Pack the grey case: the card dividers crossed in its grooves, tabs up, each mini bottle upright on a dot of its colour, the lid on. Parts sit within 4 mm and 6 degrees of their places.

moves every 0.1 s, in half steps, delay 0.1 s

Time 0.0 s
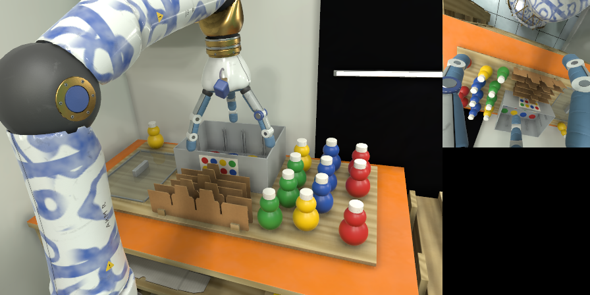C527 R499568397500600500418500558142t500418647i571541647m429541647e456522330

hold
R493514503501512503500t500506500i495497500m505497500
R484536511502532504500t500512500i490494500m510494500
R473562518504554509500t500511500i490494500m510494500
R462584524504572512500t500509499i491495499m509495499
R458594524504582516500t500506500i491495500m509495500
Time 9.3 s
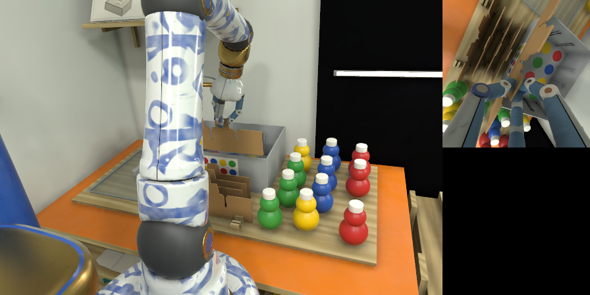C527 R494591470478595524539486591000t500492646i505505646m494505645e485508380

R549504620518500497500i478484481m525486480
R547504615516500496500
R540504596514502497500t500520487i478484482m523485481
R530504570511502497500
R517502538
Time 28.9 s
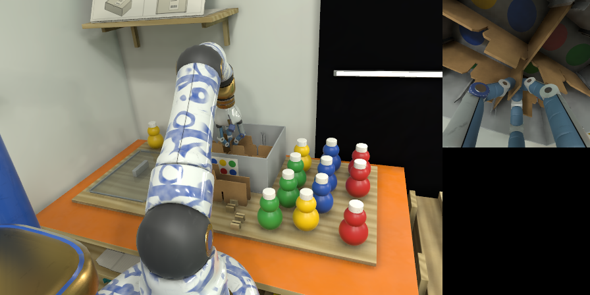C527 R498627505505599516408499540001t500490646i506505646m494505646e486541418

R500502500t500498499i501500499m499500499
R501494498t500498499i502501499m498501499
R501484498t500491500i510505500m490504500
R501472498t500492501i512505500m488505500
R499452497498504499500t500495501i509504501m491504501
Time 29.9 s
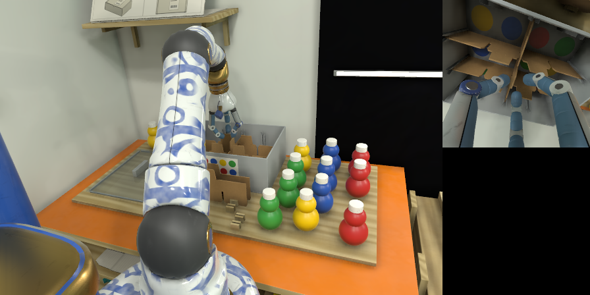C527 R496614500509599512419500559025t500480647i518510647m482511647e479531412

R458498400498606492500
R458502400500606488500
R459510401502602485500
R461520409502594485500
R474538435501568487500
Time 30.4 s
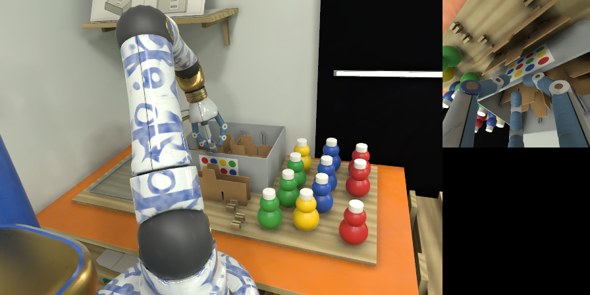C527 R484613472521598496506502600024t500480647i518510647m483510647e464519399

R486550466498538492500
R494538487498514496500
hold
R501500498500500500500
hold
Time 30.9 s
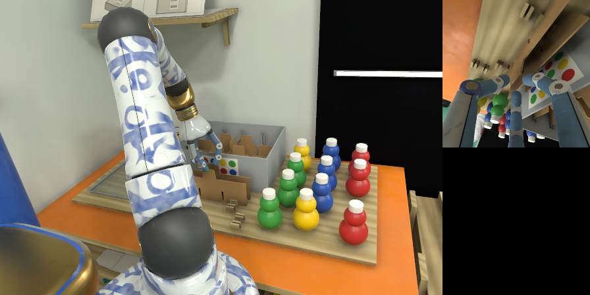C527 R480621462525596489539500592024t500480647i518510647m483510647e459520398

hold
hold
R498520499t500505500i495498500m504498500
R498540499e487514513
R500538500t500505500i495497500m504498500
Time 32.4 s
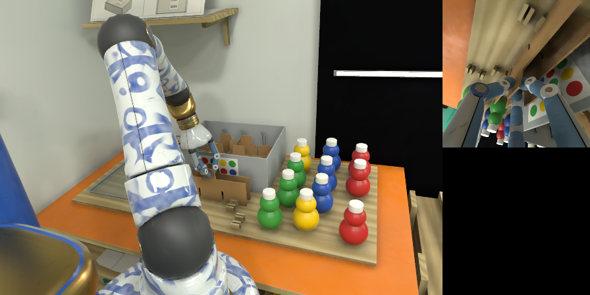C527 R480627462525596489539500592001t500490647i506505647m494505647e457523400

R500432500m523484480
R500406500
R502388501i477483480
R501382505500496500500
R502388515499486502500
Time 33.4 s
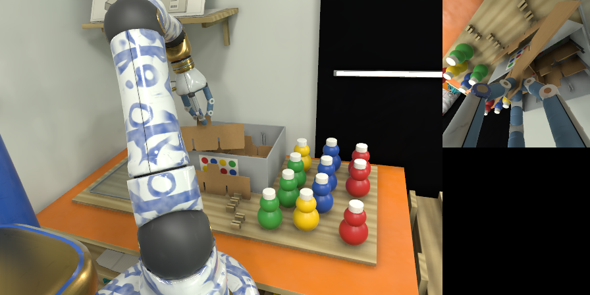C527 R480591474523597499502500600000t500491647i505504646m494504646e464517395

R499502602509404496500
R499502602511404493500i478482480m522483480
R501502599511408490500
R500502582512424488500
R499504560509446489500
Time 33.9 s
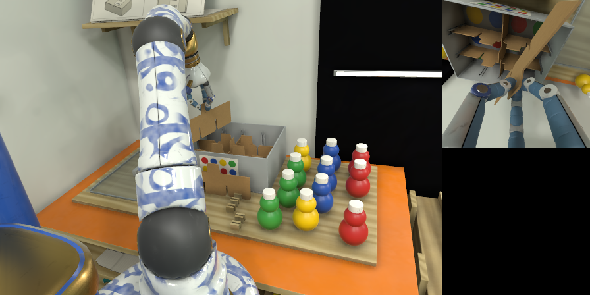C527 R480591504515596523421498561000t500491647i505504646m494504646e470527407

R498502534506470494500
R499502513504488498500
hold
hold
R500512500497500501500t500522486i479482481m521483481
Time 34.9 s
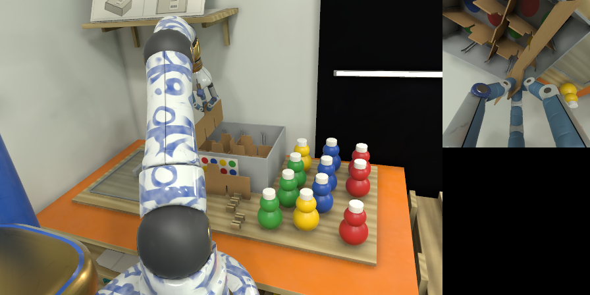C527 R480596512513595528408501539000t500491647i505504646m494504646e472532412

R501518505493500503500
R502520504493500503500
R502528504
R502538501
R500542500
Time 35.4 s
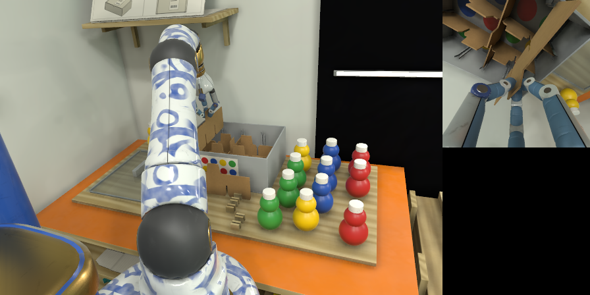C527 R480602512511597523408501539000t500491647i505504646m494504646e473537416

R500546500i480481482m520482482
R500554500
R500562500
R500566500e489516510
R500564500e489518510
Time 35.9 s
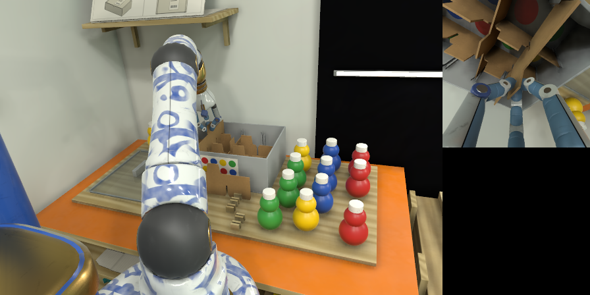C527 R480616512511597523408501539000t500491647i505504646m494504646e473539418

R498550499e495514509
R500534500t500523485
R500516500
hold
hold
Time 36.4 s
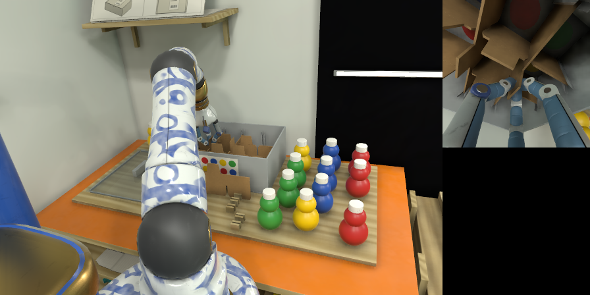C527 R480627513511597523408501539000t500491647i505504646m494504646e472543420

hold
R501502498t500512493i489490492m510490492
R501504498t500499500i499500500m501500500
Ri501500500m499501500
Rt500499500i502501500m499501500
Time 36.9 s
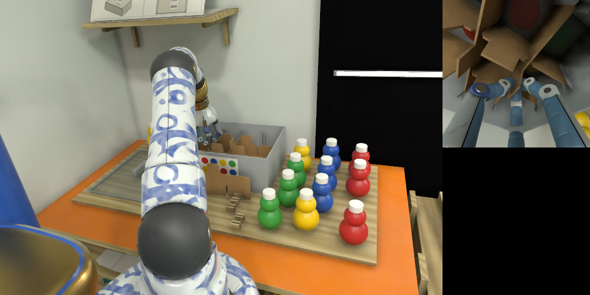C527 R480627512511597523408501539000t500490647i505504646m494504646e472542420

R500500500t500499499m499501499
R500494500t500498499i503501499m498501499
R500484500t500492500i509504500m492504500
R500474500t500491500i511505500m491504500
R502452497499504502500t500494500i508504501
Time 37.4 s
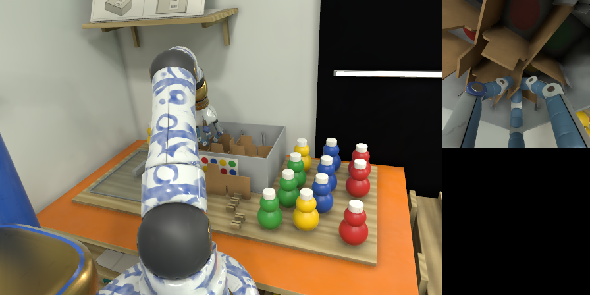C527 R480626512511597523408501539009t500485647i510506646m490506646e472542419

R503434488499514506500t500499500
R505438456499544518500
R509456426495574527500
R511474408492594533500m500500501
R511490404490602532500
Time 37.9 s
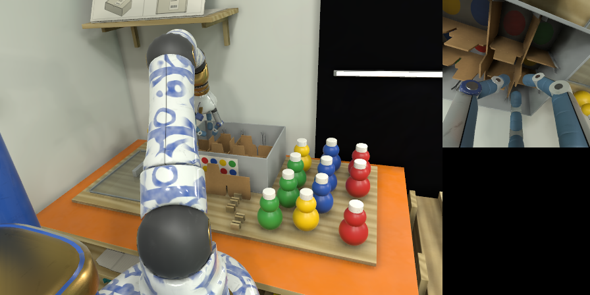C527 R481613504506598520423492564024t500480647i517510647m483510646e473532412

R510498401487604529500
R512502400484602530500
R512510402481600528500
R513520409481594524500
R508538437484568516500
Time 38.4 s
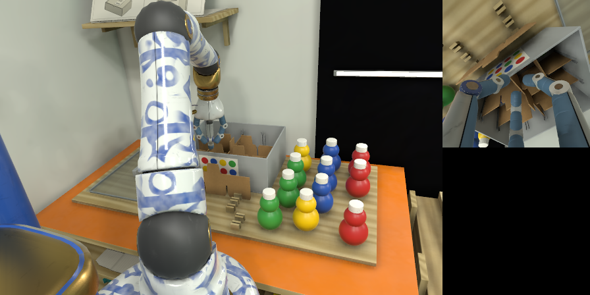C527 R482612481494599511497489599024t500480647i517510647m483510647e474518398

R505548465489536510500
R503536488493514503500
R500514496497504501500
hold
R500500500
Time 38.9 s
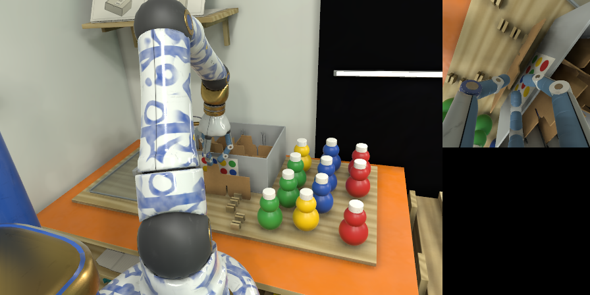C527 R484620470487599505539500592024t500480647i517510647m483510647e474518397

R502504501t500503500i497498500m503498500
R500522500t500506500i496497500m505497500
R500538500i495497500m505497500
R502536501t500506500i495497500m506497500
R502524501t500506500i495497500m506497500
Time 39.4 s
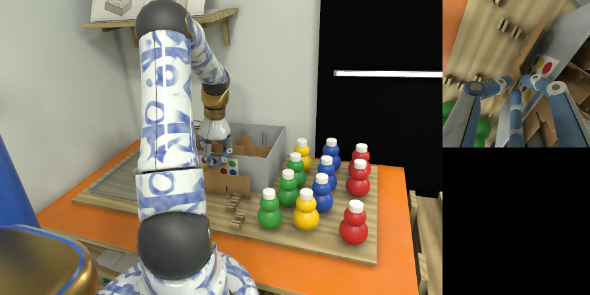C527 R483625469487599505539500592015t500485647i514508647m487507647e475519399

Rt500506500i495497500m506497500
Rt500502499i495497499m504498499
Rt500500499i494497499m500499499
Rt500502499i496497499m502498498
Rt500511495i491494494m512492493
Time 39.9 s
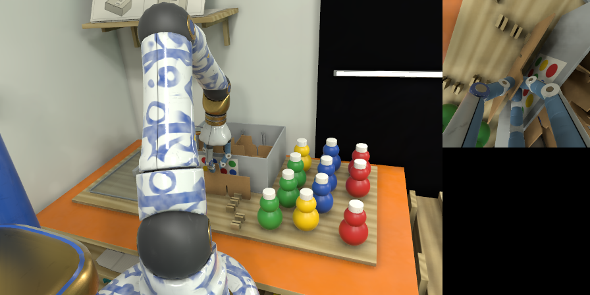C527 R484628470487599505539500592004t500489647i508505647m492506647e475520400

Rt500519490i483489487m521487486
R500496500t500524485i476485479m526484479
R500488500t500523486i477485480m524484480e493496496
R501464498e492488486
R500438500t500521487i478485481
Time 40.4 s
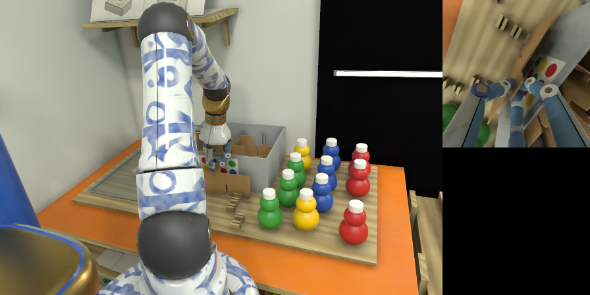C527 R484627470487599505539500592000t500492646i506505646m495505646e474520400

R500414500
R500398500
R501390498
R507394504498508499500
R526416523498536499500
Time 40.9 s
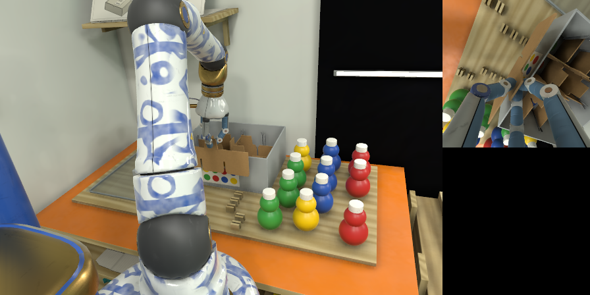C527 R484604470487599506539499592000t500491646i506505646m495504646e474514391

R547440542497568498500
R561470553498588496500i478484482m523483481
R567492559500598496500
R571502561504602498500
R572504562507602500500
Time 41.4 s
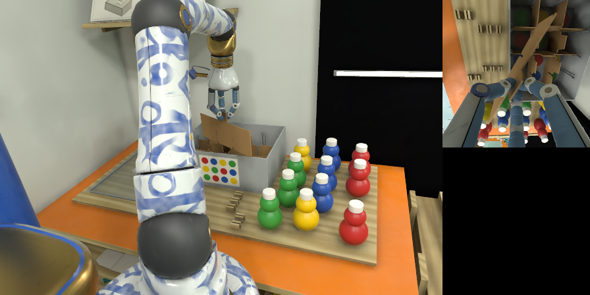C527 R496591480495599510584499555000t500491646i506504646m495504646e474517396

R571504561509600501500
R566502556511596502500
R555502547511578502500i479483481m522483481
R540502534509556501500
R522502518507530500500
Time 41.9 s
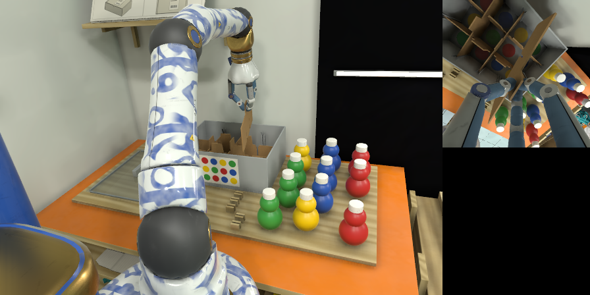C527 R513591494505599516597499474000t500491646i506504646m495504646e477528409

R508502507503512499500
hold
hold
R498512499e490502501
R498522496
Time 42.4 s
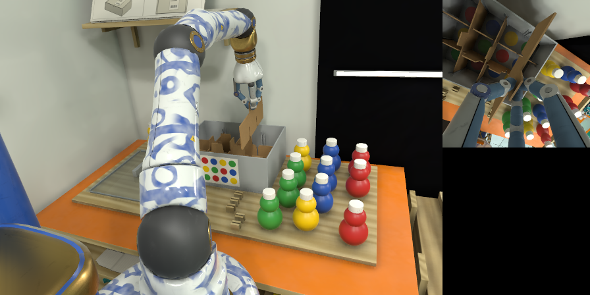C527 R516591497508598518592500461000t500491646i506504646m495504646e477530411

R497528498t500522486m521482481
R498526499497500501500
R500522500495500501500
R502518504495500501500
R504516505493500503500
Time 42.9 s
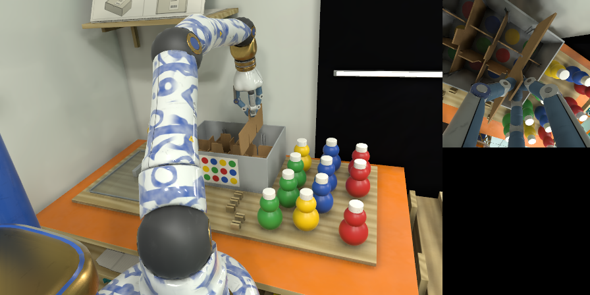C527 R515597496507598517592500461000t500491646i506504646m495504646e476532412

R502520504
R502530504496500502500
R499538502
R499544502
R500546500i480482482m521482482
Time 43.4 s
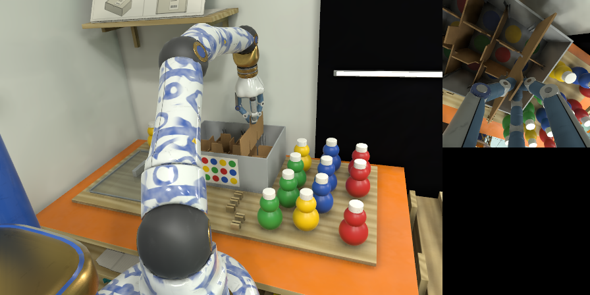C527 R516604497505599512592500461000t500491646i506504646m495504646e478536416

R500554500
R500560500
R500564500
R500564500
R500552500
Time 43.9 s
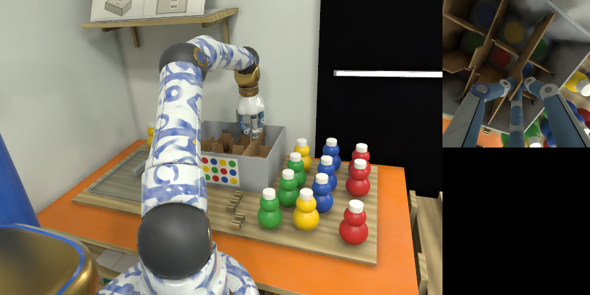C527 R516617497505599512592500461000t500491646i506504646m495504646e477540418

R500534500
R501518498
Rt500523485m520482482
hold
hold
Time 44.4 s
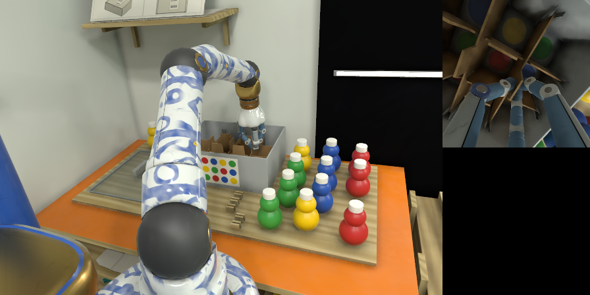C527 R516627497505599512592500461000t500491646i506504646m495504646e477542419

R498504499t500512493i489490492m510490492
Rt500499500i499500500m501500500
Ri501500500m499500500
R500504500t500499500i501501500m499501500
R500502500t500499499i501501499m498501499
R500496500t500498499i502501499m498501499
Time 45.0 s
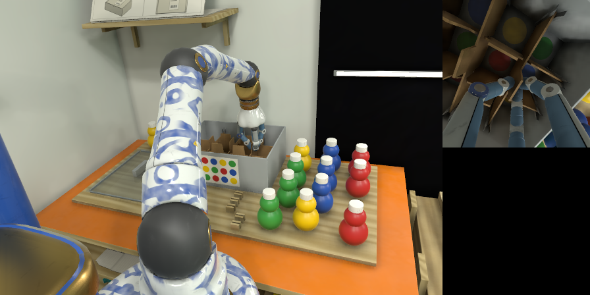C527 R516627497505599512592500461004t500488647i508505647m493505646e477542419

R500484500t500492500i507504500m490504500
R500472500t500486500i513506501m485507501
R505452496t500484500i516508501m483509501
R515438490t500490500
R547438472500502500500i507504500
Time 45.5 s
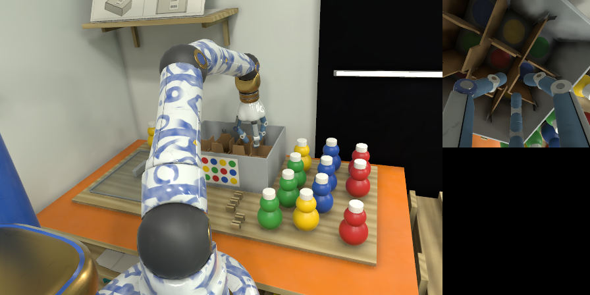C527 R516622497505599512592500461031t500475646i519511647m480512646e477540418

R579454454502504501500m498501500
R603474441501506503500
R609490435501506503500
R612498434499506502500e545490483
R613500433500506500500
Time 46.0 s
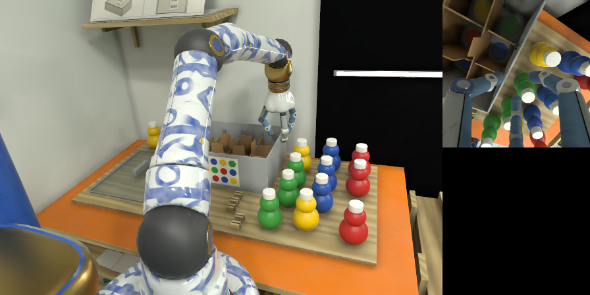C527 R539612483504599513590502457043t500470647i526515647m474515647e486533412

R612500434500508500500
R613500433500508500500
R611500432499506502500
R610500433502506501500
R608508437502506501500
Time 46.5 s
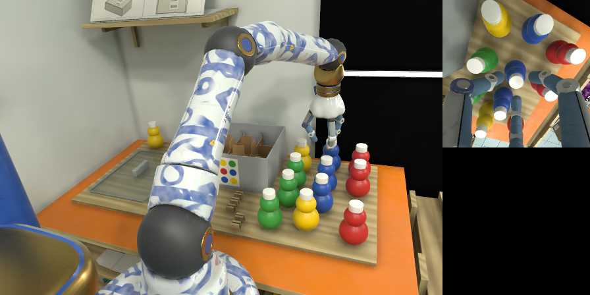C527 R568612465504599513588503452043t500470647i526515647m474515647e501533408

R601516442500506500500
R571534459500504500500
R538544476
R513532489
hold
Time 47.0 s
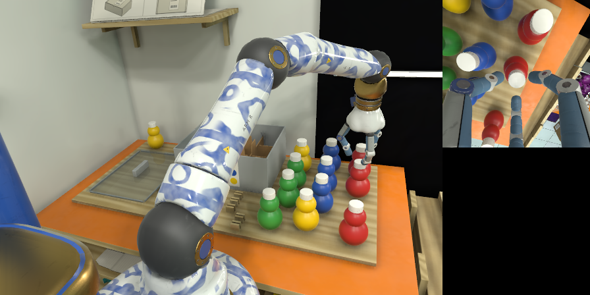C527 R586618454503599514586504449044t500470647i526515647m474515647e515539405

R500500500
hold
R500502500t500503500i497499500m502499500
R500518500t500505500i495498500m504497500
R499534502t500505500
R499534502t500505500i496497500m504497500
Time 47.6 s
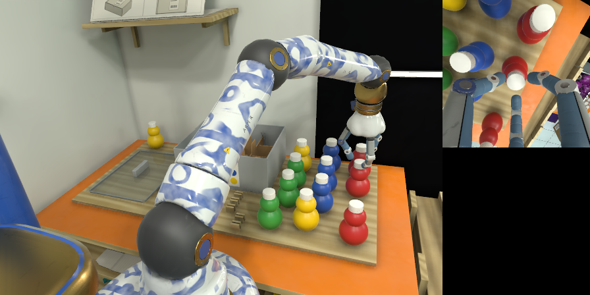C527 R587622453504599514586504449037t500474647i523514647m477513647e516539405

R500520500t500505500i496497500m504498500
R500508500t500505500i496497500m505498500
Rt500503500i495497500m505498500
Rt500503498i496498498m504498498
Rt500508496i490494495m509494495
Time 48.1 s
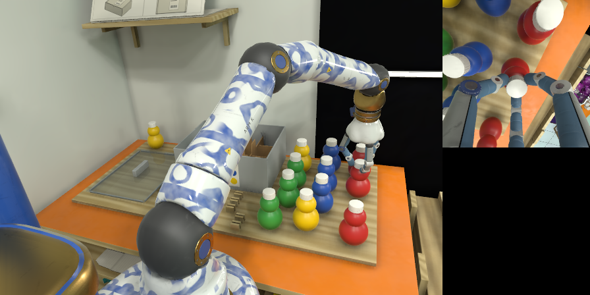C527 R586626454504599514586504449028t500478647i519511647m481511647e516541406

R500498500t500513494i484491491m515491492
R500488500t500513494i483491491m516491492
R497464501i484491492
R495438501
R488410504498498499500t500512495
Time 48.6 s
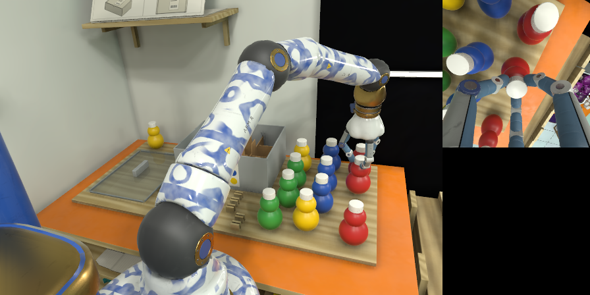C527 R586621454504599514586504449026t500480646i518511646m481511646e516540405

R479392511498496499500
R463390519498492499500
R445400530500490500500
R424422541499488502500e457478505
R408444552499486502500
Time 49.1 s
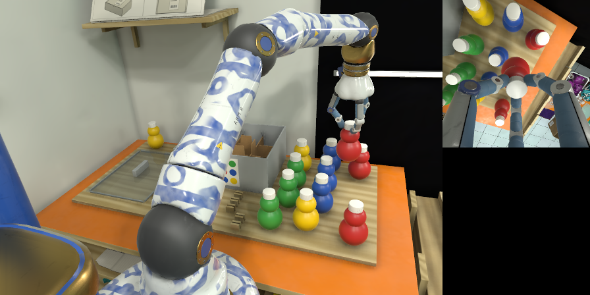C527 R577595459504599513589503454026t500480646i518511646m481511646e510532402

R399470558499486502500
R397488559499486502500
R396498561499486502500
R393502562499486502500
R393504562500486504500
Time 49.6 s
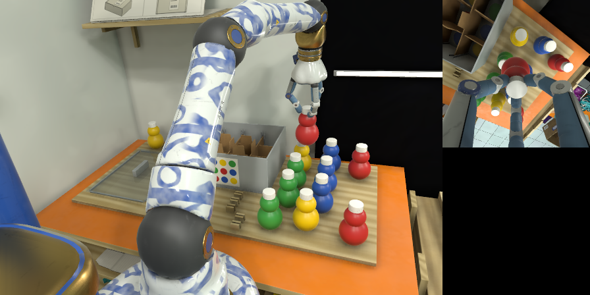C527 R551590475502599513594503465026t500480646i518511646m481511646e497528405

R394502560500486504500
R396502561501486503500
R395502563502486501500i485490492m516491492
R396502561501486503500
R403502556501486503500
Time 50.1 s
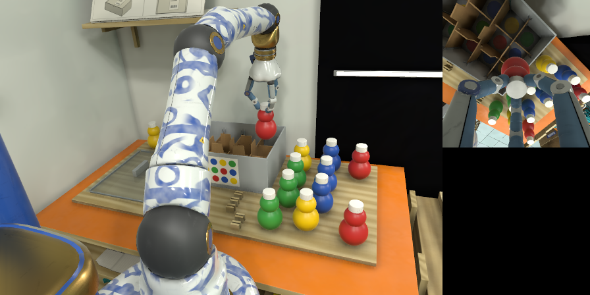C527 R523591491498599513597505478026t500480646i518511646m481511646e487531411

R421502546501488503500
R443500533501492503500
R471500517
R490500505
hold
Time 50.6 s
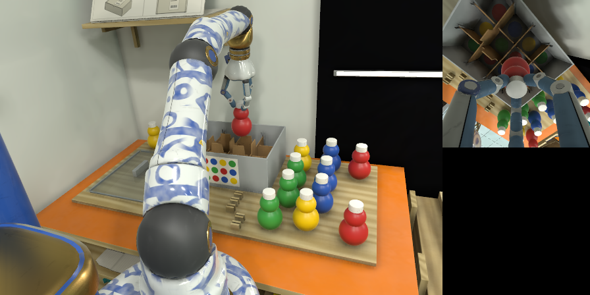C527 R507591501496599512599506485026t500480646i518510646m481511646e483538417

hold
hold
hold
R500522500501496498500
R499546502502494497500m515490492
R499564502500492496500
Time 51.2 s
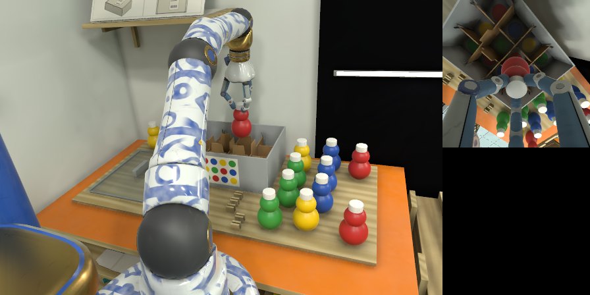C527 R507594501496599513599506486026t500480646i518510646m481511646e482538416

R497572501499494497500
R498580499499494497500e481510508
R498584499502494497500
R498582499502494497500
R498576499501496498500
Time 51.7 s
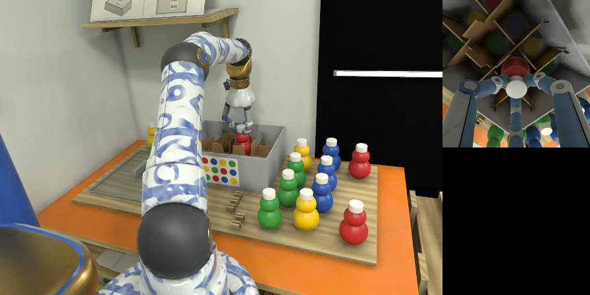C527 R507614501498599513600503492026t500479646i518510646m481510646e478539418

R498558499
R498536499
R499516497
hold
R500500500
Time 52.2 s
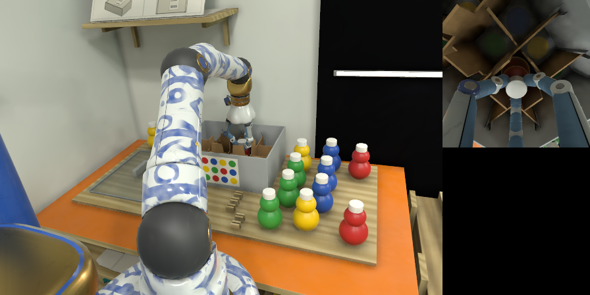C527 R507625501499599513600502494026t500479646i518510646m481510646e477542419

hold
Rt500509496i489492494m512493494
R500502500t500503499i496497498m504497498
R500504500t500499500i501500500m499500500
Rt500499500i501501500m499501500
Rt500498500i502501500m498501500
R502500501t500498500i502502500m498501500
R502496501t500495500i506504500m495503500
R502488501t500494500i508505501
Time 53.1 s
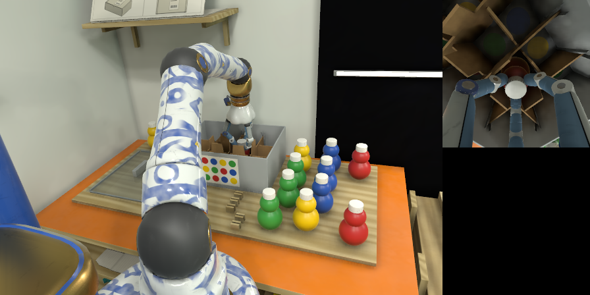C527 R507625501499599513600502494031t500476646i519511646m479512646e477542419

R501474498i508505501
R510452492501504498500m498502500
R523436481501510498500i501500500
R554446458503524499500i499499500
R586466435505536499500
